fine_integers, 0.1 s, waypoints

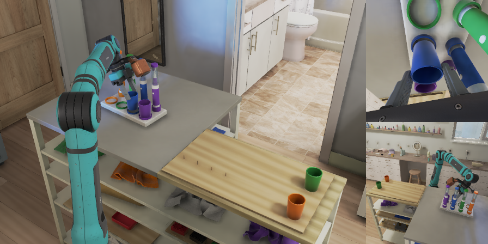R 666 262 992, 5 -42 -91, 99 10 0, 52. Base. Camera -548 -732 1856, 72 43 -55, 51 -86 -1
66603,26169,99221,18704,20692,-4080,5239,0,0,0

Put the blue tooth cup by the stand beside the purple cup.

66637,25993,99269,18699,20691,-4088,4859,39,54,-1
